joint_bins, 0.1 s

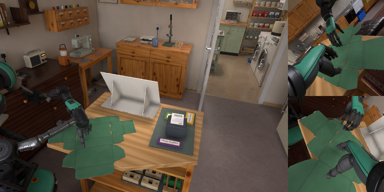R joints 70 22 -44 65 78 -96 -70, 577 -114 40, 4 -13 -99, -20 97 -13, 96, tips 15 -12 123, 21 106 124, 4 106 125, -13 107 122, -28 104 102. L joints 27 30 -22 118 52 -63 -12, 506 59 47, 22 -26 -94, -61 71 -34, 39, tips 15 -22 124, 21 -75 125, 4 -78 125, -13 -77 122, -28 -79 109. Torso joints 230. Base. Camera 801 -950 791, 11 86 -49, 99 -11 3

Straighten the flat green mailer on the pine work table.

130 126 126 122 127 127 122 255 128 128 128 128 128 128 128 128 128 128 128 128 128 128 128 111 134 136 137 146 139 110 114 128 131 128 128 126 128 128 128 128 128 128 128 128 128 128 128 128 128 128
